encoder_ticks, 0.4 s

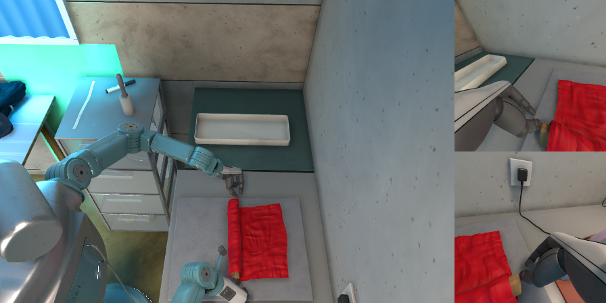R joints 87 5 -95 81 -137 76 -42, 587 52 51, 19 47 -86, 73 -66 -20, 3, tips 15 34 125, 16 60 125, 6 43 75. L joints 37 62 -30 102 44 -65 91, 563 393 52, 26 -44 -86, -63 -75 20, 3, tips 15 -34 124, 15 -60 126, 7 -43 74. Torso joints 266. Camera 567 -306 1194, -4 62 -79, 100 6 0
3039,2110,962,2965,484,2917,1569,3,15,34,125,16,60,125,6,43,75,2467,2751,1706,3206,2551,1303,3079,3,15,-34,124,15,-60,126,7,-43,74,266

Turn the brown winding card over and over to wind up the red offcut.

3013,2093,913,2931,333,2862,1648,6,16,30,125,15,61,126,6,43,74,2412,2712,1721,3175,2415,1443,3130,7,16,-31,125,15,-60,126,7,-43,74,266
